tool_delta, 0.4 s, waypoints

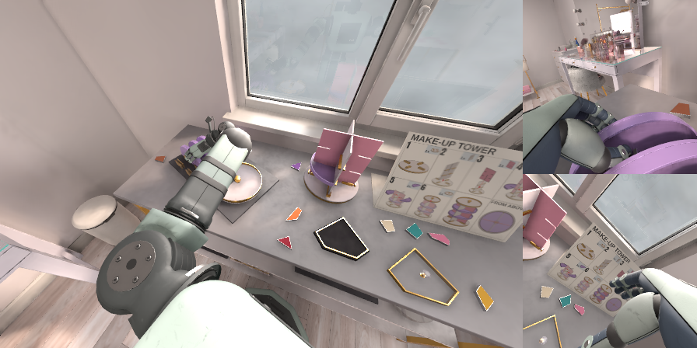R 435 234 121, 0 100 0, 56 0 83, 81, tips 13 -10 103, 18 89 104, 3 90 105, -11 90 102. L -303 529 553, -59 76 29, 58 14 80, 25, tips 13 -21 104, 17 -59 106, 3 -58 105, -11 -58 102. Base. Head 34 50. Camera 623, 0 77 64, 100 0 0

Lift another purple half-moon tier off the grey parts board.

R499500501500500500500 L500500505499501499498t500496501i501502499m500502500r500502501 B500500500 E499500
